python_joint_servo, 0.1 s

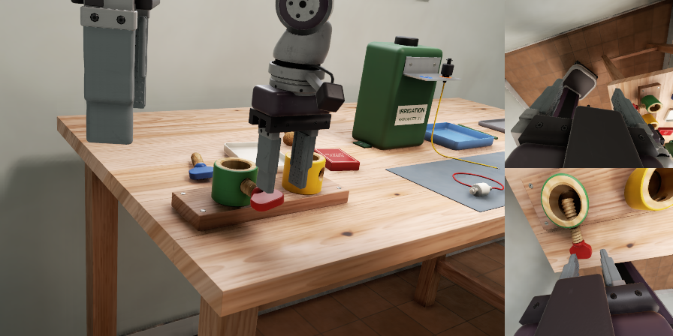R joints -11 38 40 86 -1 15 47, 425 -122 938, 1 0 -100, -58 -81 0, 42. L joints -2 31 18 96 0 36 31, 470 175 1080, 0 0 -100, 48 -88 -1, 94. Torso joints 866. Camera 248 486 1172, 32 -89 -33, -92 -37 10
right.servo_j([-0.184, 0.666, 0.695, 1.506, -0.009, 0.267, 0.815])
right.gripper.move(0.042)
left.servo_j([-0.035, 0.534, 0.317, 1.670, -0.006, 0.621, 0.541])
left.gripper.move(0.094)
torso.move(0.866)

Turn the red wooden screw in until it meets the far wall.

right.servo_j([-0.220, 0.745, 0.668, 1.427, -0.007, 0.294, 0.848])
left.servo_j([-0.035, 0.535, 0.317, 1.669, -0.007, 0.622, 0.541])
